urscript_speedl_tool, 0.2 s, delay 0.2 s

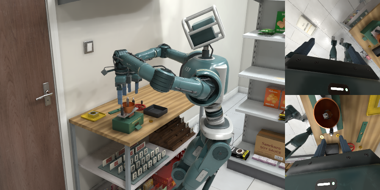R -63 677 1859, -1 100 0, -86 -1 51, 43. L -101 550 1418, 0 100 0, 11 0 99, 110. Base. Camera 904, 0 35 93, 100 0 0

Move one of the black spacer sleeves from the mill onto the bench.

speedl(in_tool([0.003, -0.004, 0.068, 0.00, 0.00, 0.00]), a=5) # right
rq_move(156) # right
speedl(in_tool([0.000, 0.000, 0.000, 0.00, 0.00, 0.00]), a=5) # left
rq_move(0) # left
set_base([0.000, 0.000, 0.00])
